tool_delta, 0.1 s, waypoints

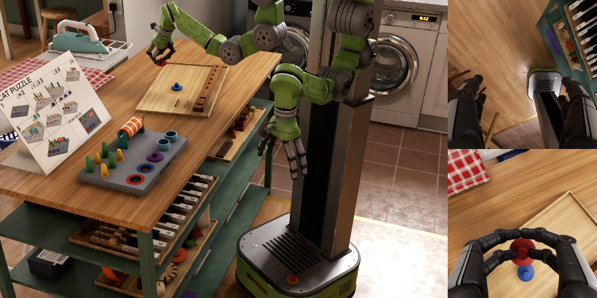R -278 897 2183, -28 91 32, 71 -3 70, 0, tips 18 -9 131, 18 4 131, -18 16 130, -18 -16 131. L 170 840 1287, 0 100 0, -58 0 82, 126, tips 18 74 147, 18 -74 147, -18 -74 147, -18 74 147. Base. Camera 1016, 0 53 85, 100 -1 0

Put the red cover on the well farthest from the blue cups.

R491469489504499494500t500501499i500497498m500497499r500503499 L500500500500500500500 B500499500
